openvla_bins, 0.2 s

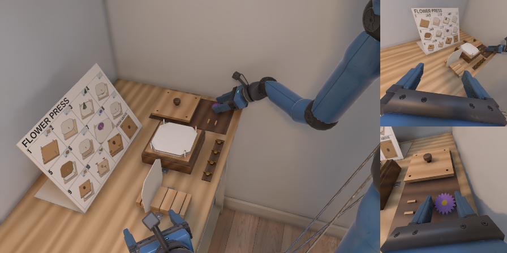R 116 -89 1435, -79 27 55, 26 -67 69, 53. L -85 218 761, -38 -17 91, 89 -32 32, 94. Base. Camera 1757, 0 -72 -69

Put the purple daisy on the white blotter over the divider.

127 120 119 128 128 128 135 128 128 128 128 128 128 255 128 128 128
